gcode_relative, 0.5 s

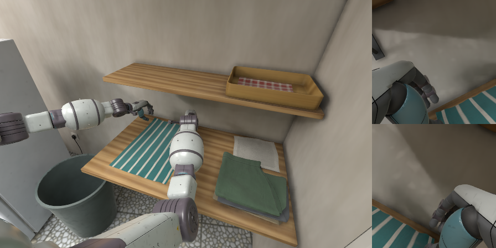R 1007 -125 870, 40 17 -90, 91 5 41, 33, tips 21 31 153, 30 85 155, 5 85 154. L 1010 158 872, 41 -19 -89, -91 4 -42, 34, tips 21 -31 153, 30 -85 155, 6 -85 154. Base. Camera 142 -394 1504, 78 26 -57, 33 -94 2

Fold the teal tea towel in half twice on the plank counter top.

T1 G91 G1 X-87.2 Y4.9 Z-2.2 A0.2 B1.8 C0.0 S35.2
T2 G91 G1 X-87.0 Y1.4 Z-0.8 A0.0 B1.9 C-0.3 S34.3
